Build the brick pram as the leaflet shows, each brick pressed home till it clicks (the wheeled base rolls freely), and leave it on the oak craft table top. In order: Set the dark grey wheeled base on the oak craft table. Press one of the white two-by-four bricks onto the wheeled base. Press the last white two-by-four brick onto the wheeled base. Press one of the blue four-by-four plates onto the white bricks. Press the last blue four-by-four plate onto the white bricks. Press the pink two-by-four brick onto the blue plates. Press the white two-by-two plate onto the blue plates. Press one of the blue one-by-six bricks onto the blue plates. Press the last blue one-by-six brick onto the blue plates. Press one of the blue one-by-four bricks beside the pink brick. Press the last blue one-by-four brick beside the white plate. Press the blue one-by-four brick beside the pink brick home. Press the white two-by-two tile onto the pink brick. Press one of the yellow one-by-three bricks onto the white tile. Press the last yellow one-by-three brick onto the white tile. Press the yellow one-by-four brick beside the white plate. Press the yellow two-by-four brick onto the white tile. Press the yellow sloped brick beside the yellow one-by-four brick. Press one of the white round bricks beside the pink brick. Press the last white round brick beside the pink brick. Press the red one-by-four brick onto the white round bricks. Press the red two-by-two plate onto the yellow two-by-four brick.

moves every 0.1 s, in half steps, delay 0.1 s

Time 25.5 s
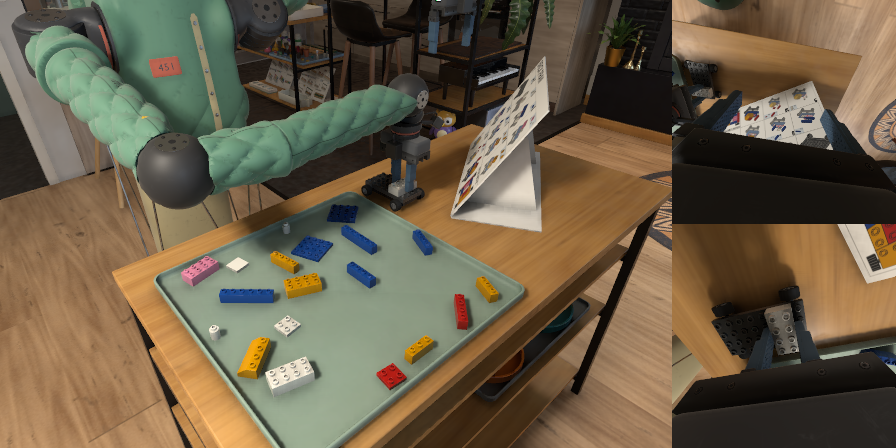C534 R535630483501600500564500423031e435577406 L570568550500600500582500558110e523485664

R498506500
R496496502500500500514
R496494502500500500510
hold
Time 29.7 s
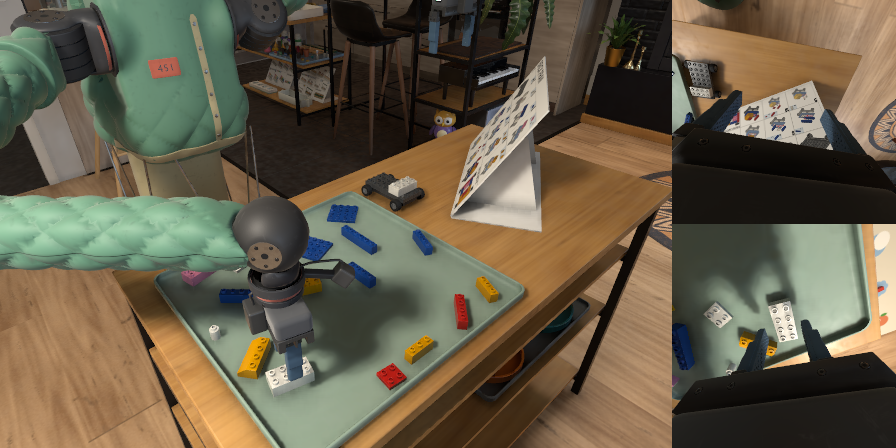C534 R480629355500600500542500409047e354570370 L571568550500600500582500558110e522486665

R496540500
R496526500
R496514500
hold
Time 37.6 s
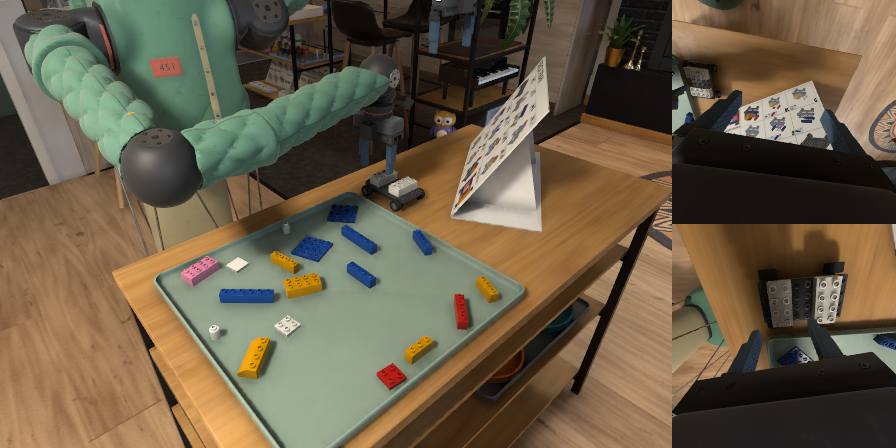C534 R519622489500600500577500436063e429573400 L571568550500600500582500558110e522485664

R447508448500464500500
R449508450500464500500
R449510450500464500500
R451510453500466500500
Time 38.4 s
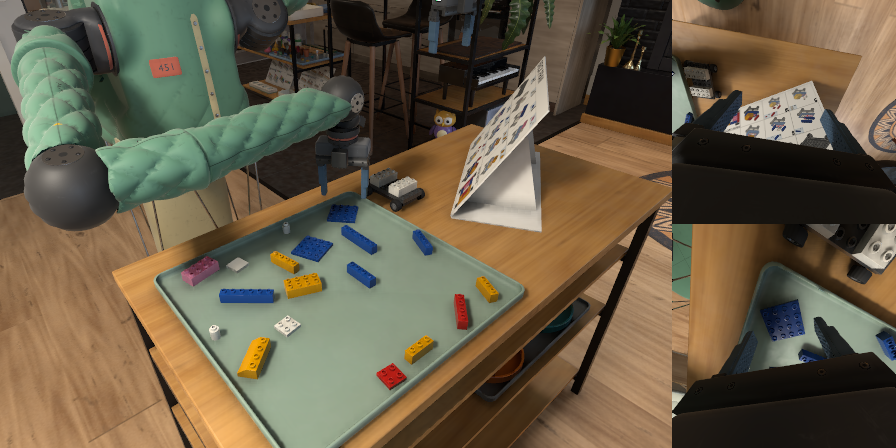C534 R500627469500600500598500481080e406572385 L571568550500600500582500558110e522485664

hold
hold
R498496500
R498498500
R500512498
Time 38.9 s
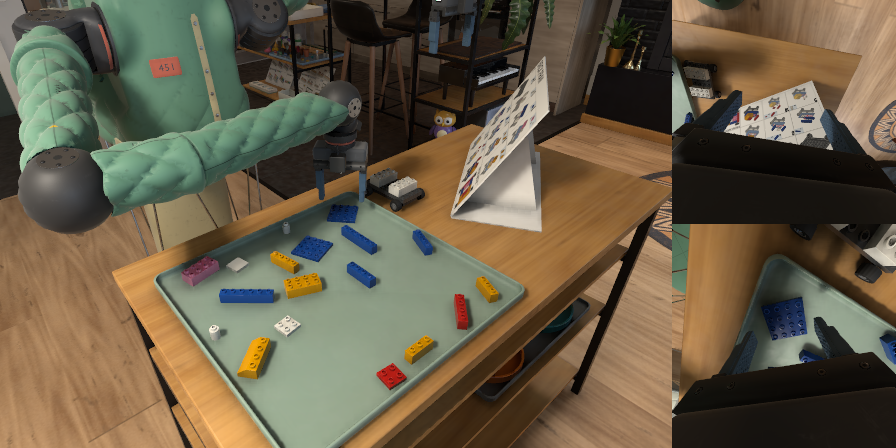C534 R499629468500600500599500483080e405572384 L571568550500600500582500558110e522485664

R500526496
R500534498
R498534500
R498528500
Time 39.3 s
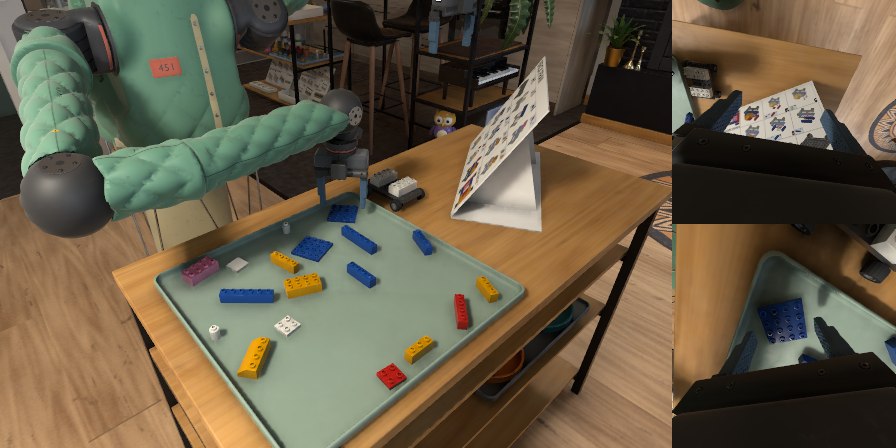C534 R500634467500600500599500483080e405575385 L571568550500600500582500558110e522485664

R498516500
R498506500
hold
R498498500500500500460
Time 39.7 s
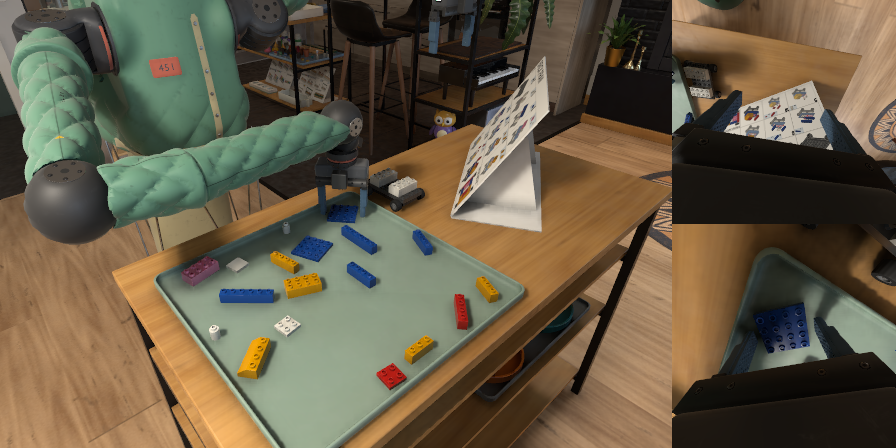C534 R500638467500600500599500483080e404577385 L571568550500600500582500558110e522485664

R498498502500500500460
R496498502500500498460
R496496502500500498460
R498498500500500500490
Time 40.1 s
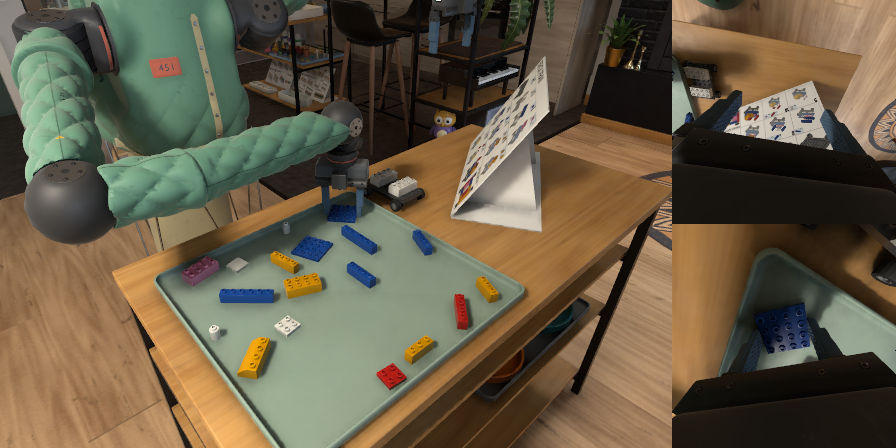C534 R500638467500600500599500483063e404578385 L571568550500600500582500558110e522485664

R498498500500500500490
R498494500500502500490
R500476502500504500500
R508456505500510500500
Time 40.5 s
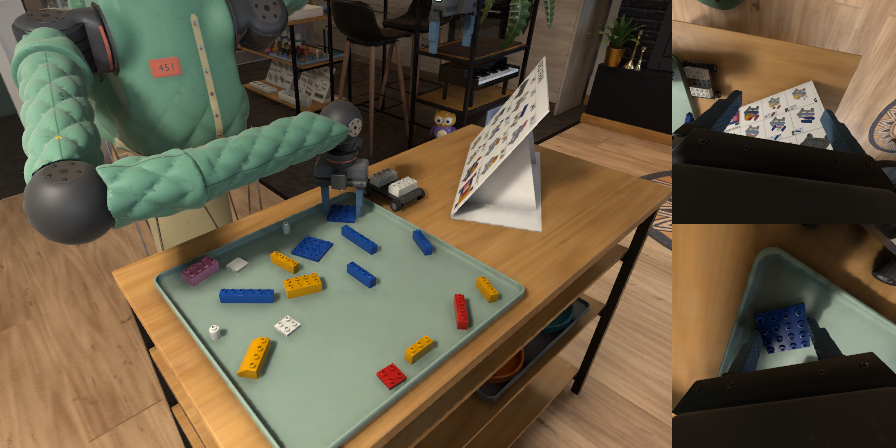C534 R500638467500600500599500483063e404578385 L571568550500600500582500558110e522485664

R525446513500522500500
R542450521500530500500e550494525
R556458526498534500500
R561466529498536500500
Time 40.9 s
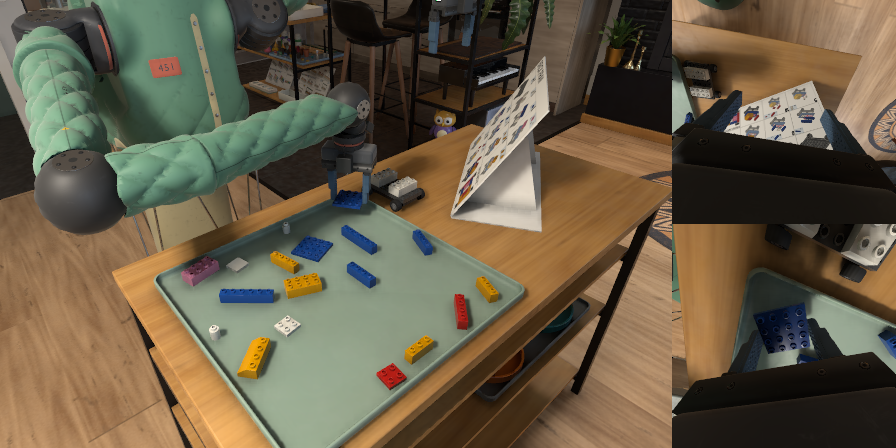C534 R505629469500600500595500469063e410574387 L571568550500600500582500558110e522485664

R565470529500536498500
R565476529500534498500
R563482529500534498500
R565486531500536500500
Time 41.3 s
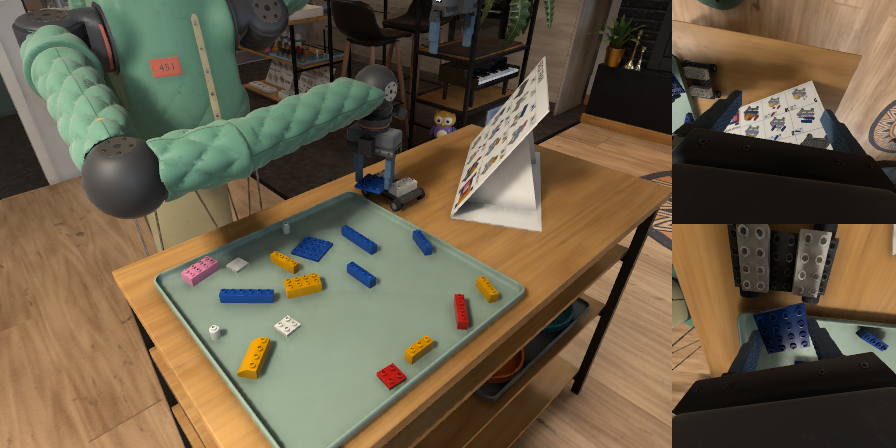C534 R519623475500600500584500445063e422573395 L571568550500600500582500558110e522485664

R560494526500532500500
R552500524500526498500
R535506516498520498500
R519508510498512498500
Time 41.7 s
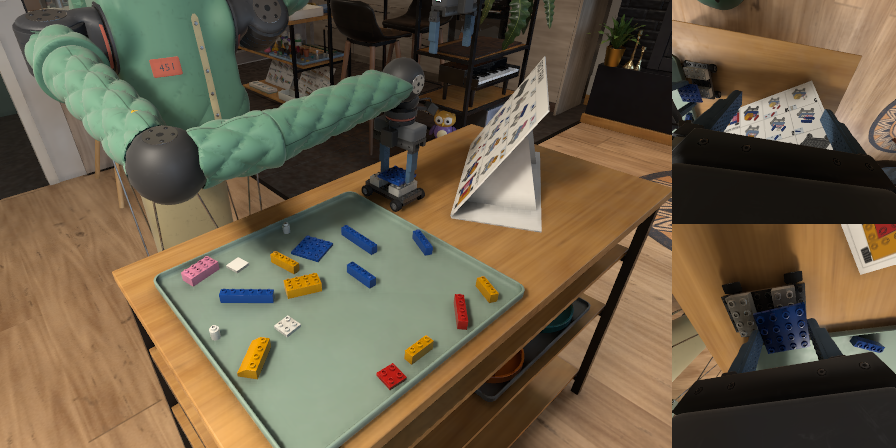C534 R533622481499600500569501427063e433573403 L571568550500600500582500558110e522485664

R504506504500506498500
hold
hold
hold
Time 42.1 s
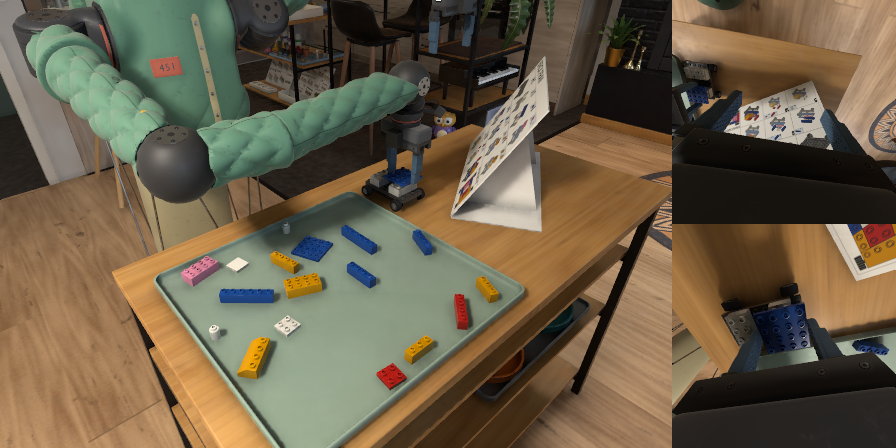C534 R535624483500600500564500423063e435574405 L571568550500600500582500558110e522485664

R500502500500498500500
R500506500
R498506500
R496504500
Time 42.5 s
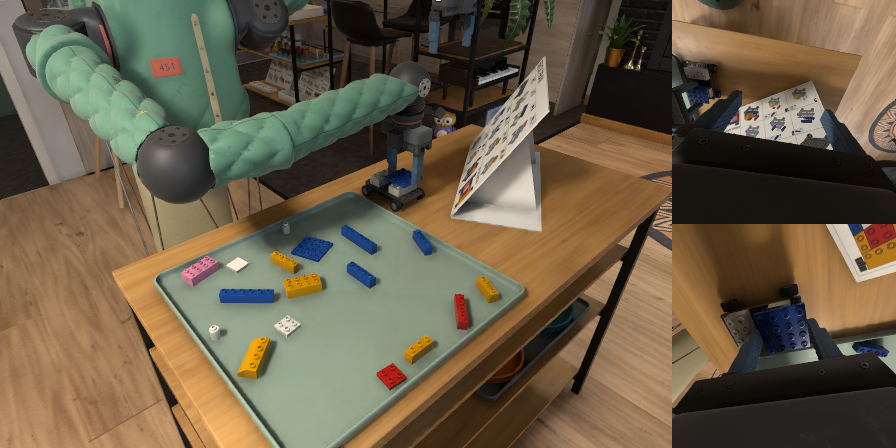C534 R536625483500600500564500424063e435574406 L571568550500600500582500558110e522485664

R496502500
R498500500
R498500500
hold
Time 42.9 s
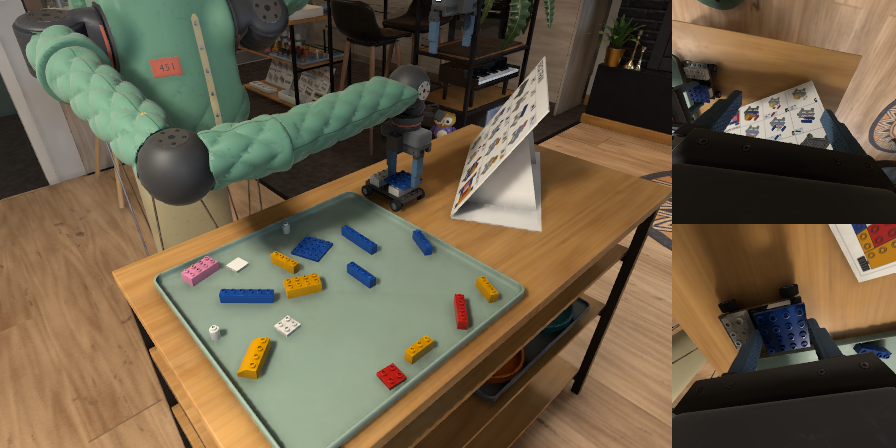C534 R536626482500600500564500424063e435575405 L571568550500600500582500558110e522485664

R498500502
R498502502
R498506502
R498514502
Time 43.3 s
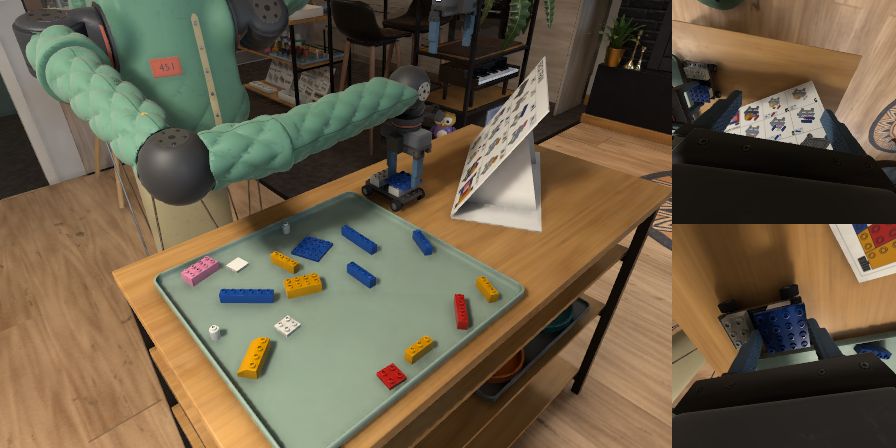C534 R536626482500600500565500424063e435575406 L571568550500600500582500558110e522485664

R498518500
R498522500
R498524500
hold
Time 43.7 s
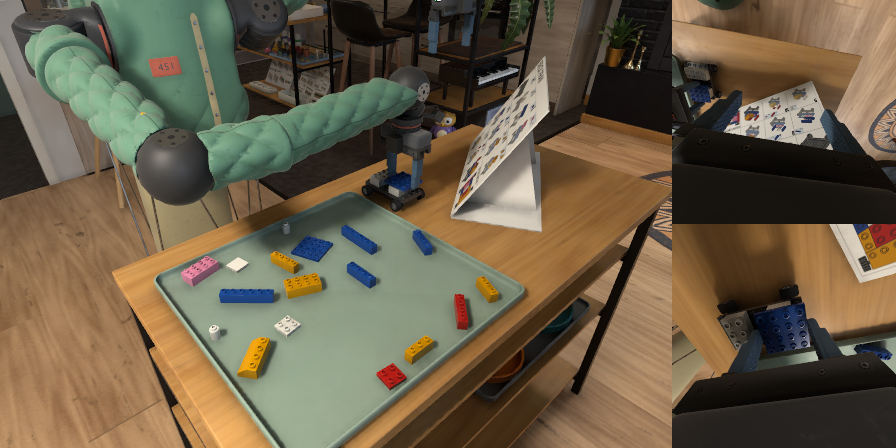C534 R536627482500600500565500424063e435575406 L570568550500600500582500558110e523485664

hold
hold
hold
R498506502
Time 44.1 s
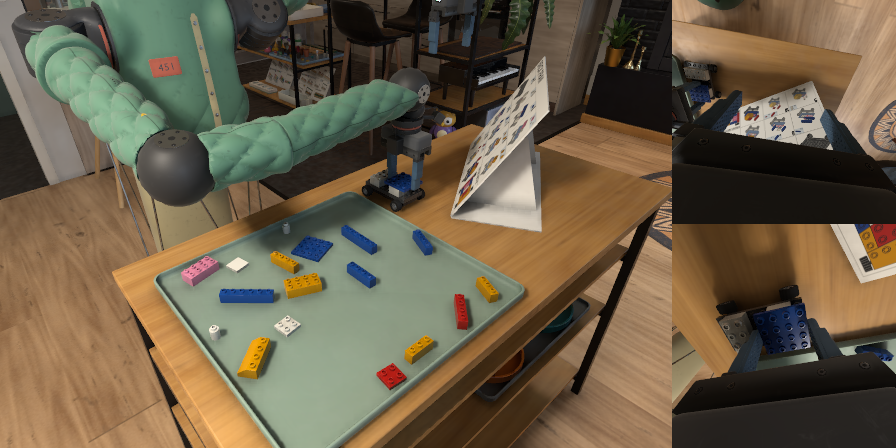C534 R536627482500600500564500424063e435576406 L571568550500600500582500558110e523485664

R498498502500500500514
R496496502500500500510
hold
hold
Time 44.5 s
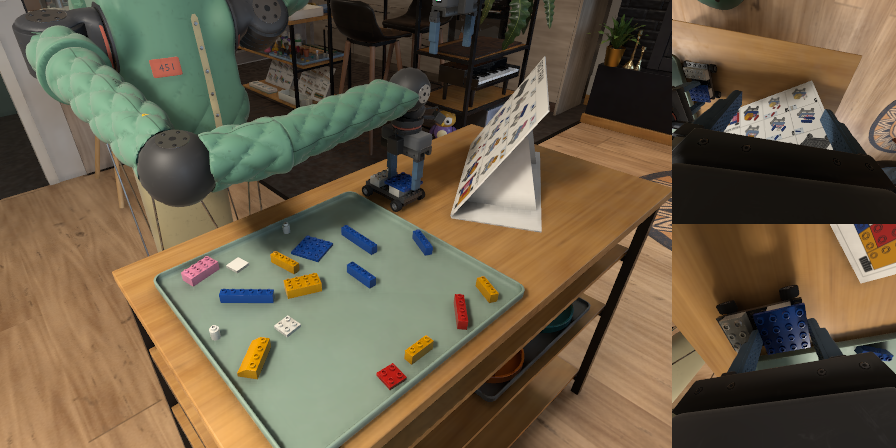C534 R536628482500600500564500423072e435576406 L571568550500600500582500558110e523485664

R496492502
R498474500500498500500
R492460495
R469464475500492500500
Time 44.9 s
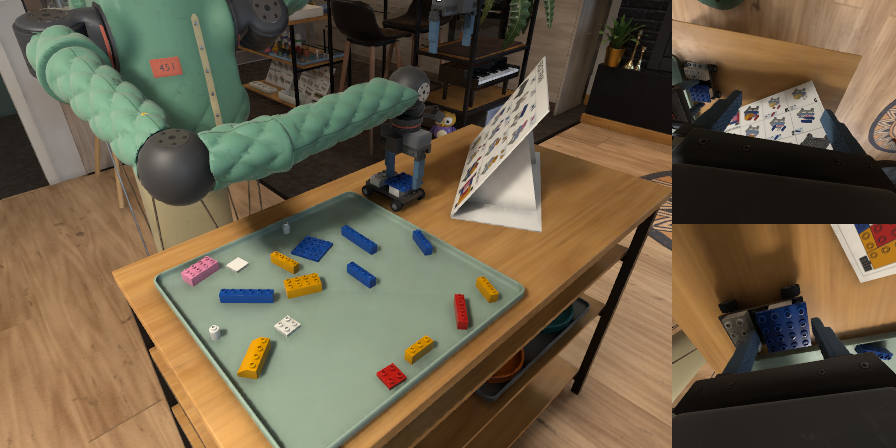C534 R536625482500600500565500424073e435574405 L571568550500600500582500558110e522485664

R443480452500488500503
R428496436500486500500e437508451
R423506431500484500505
R423508431500484500500
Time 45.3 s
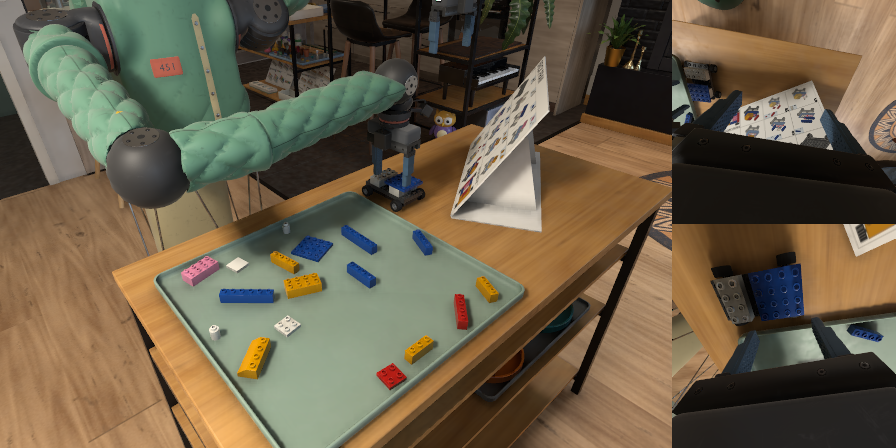C534 R526621474500600500570500429076e425572397 L571568550500600500582500558110e522485664

R423506431500484500500
R423506433500484502500
R423506433500484502500
R423506431500484500500
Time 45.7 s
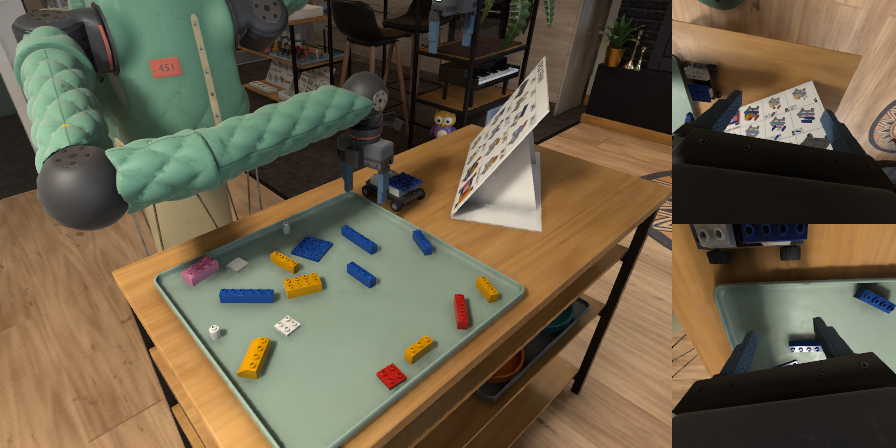C534 R510623459500600500578500438078e407573385 L571568550500600500582500558110e522485664

R423506431500486500503
R426506436500486500500
R432508440500486502500
R443508450500488502500
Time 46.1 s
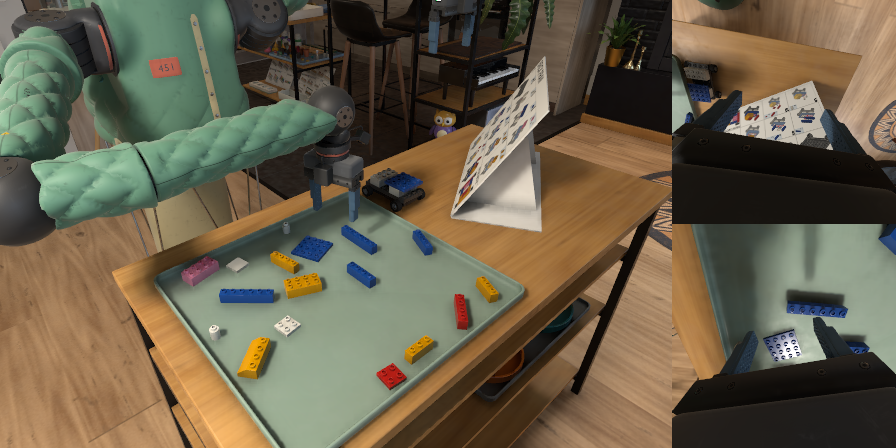C534 R494625444501600500585499447078e387572377 L571568550500600500582500558110e522485664

R454510461500490500503
R471510475500494500500
R481512486500496500500
R490506495
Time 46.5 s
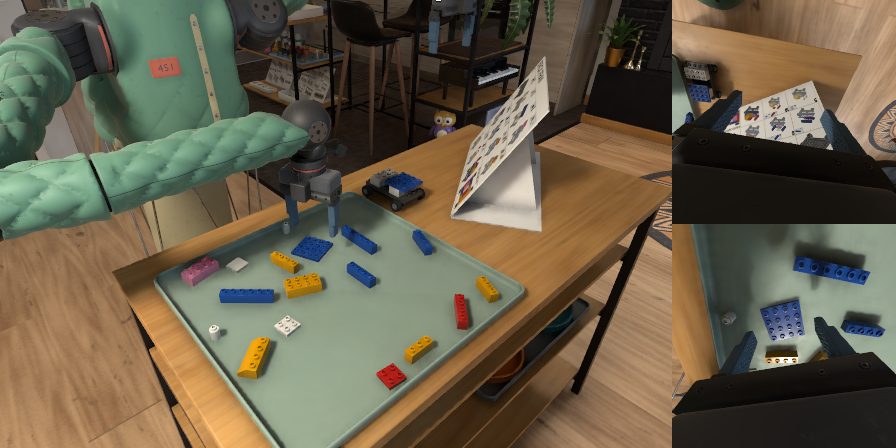C534 R485628435500600500589500454081e375573374 L571568550500600500582500558110e522486665

hold
hold
hold
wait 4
R498498502
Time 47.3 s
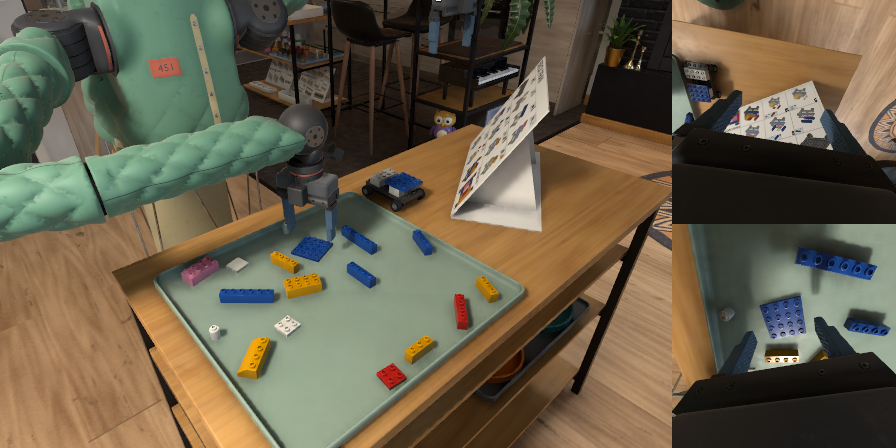C534 R484629435500600500589500454081e373573373 L571568550500600500582500558110e522486664

hold
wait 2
R498512500
R498528498
R496536498
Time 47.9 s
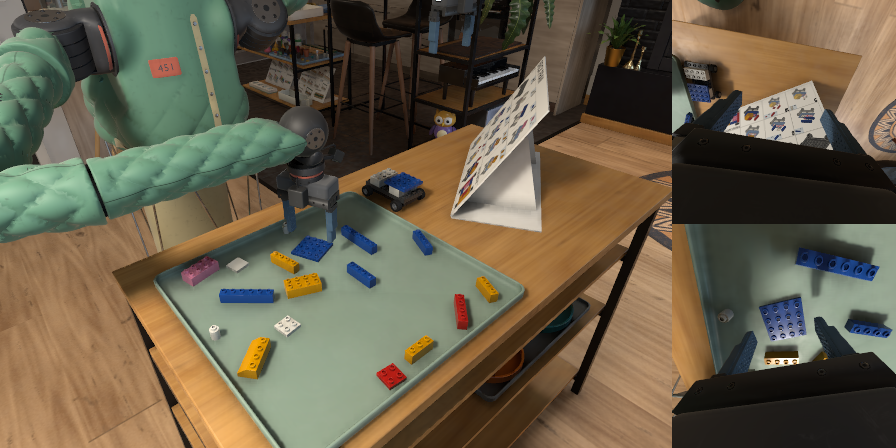C534 R484631435500600500589500454081e373574373 L571568550500600500582500558110e522485664

R498534498
R498526500
R498516502
R498508502
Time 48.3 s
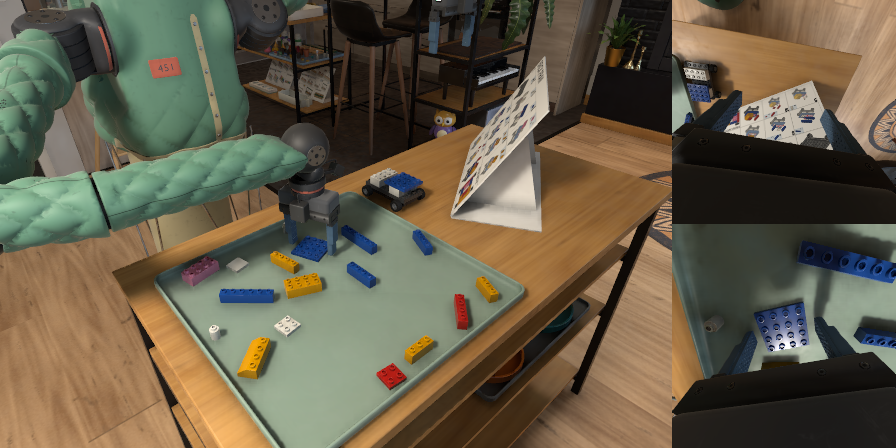C534 R484638434500600500589500454081e373578374 L571568550500600500582500558110e522486664

hold
hold
R498496500500502500460
R496496500500502500460
R498498500500500500460
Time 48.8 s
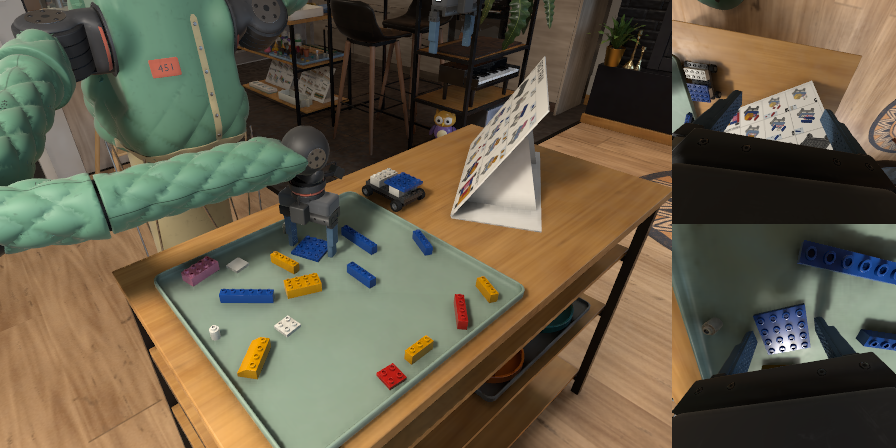C534 R484639435500600500589500454081e373578374 L571568550500600500582500558110e522486664

R498498500500498500460
R498498500500500500490
R498498500500500500490
R498494500500500500490
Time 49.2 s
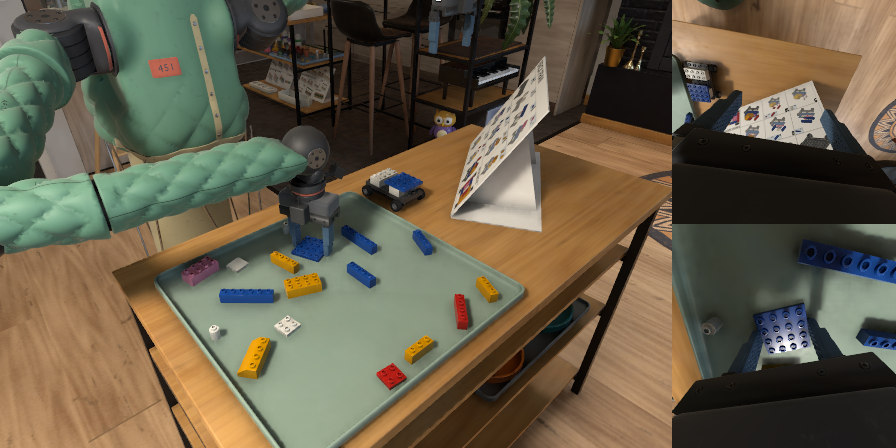C534 R484639434500600500589500454063e373578374 L571568550500600500582500558110e522486664

R498476502
R500454504500498500500
R508442517500488500500
R520446534500476500500
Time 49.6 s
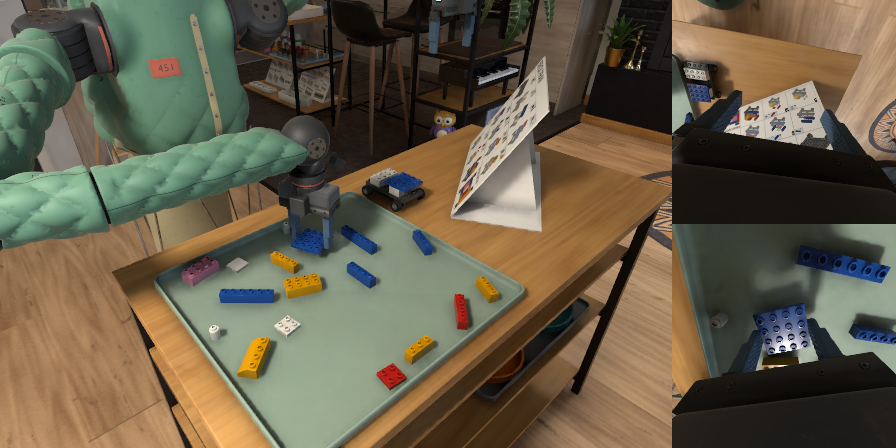C534 R484632435500600500590500455063e373576374 L571568550500600500582500558110e522486664

R533460552500470500500
R540476563500466500500
R541486567500464500500
R543488565500464498500
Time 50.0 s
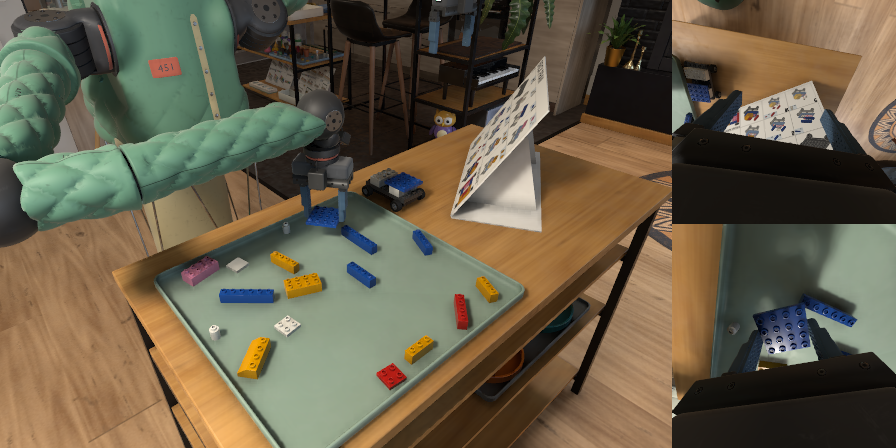C534 R492626446500600500597500477063e385572376 L571568550500600500582500558110e522486664

R543488567500464498500
R541488567500464500500
R543488569500464500500
R543490567500466498500
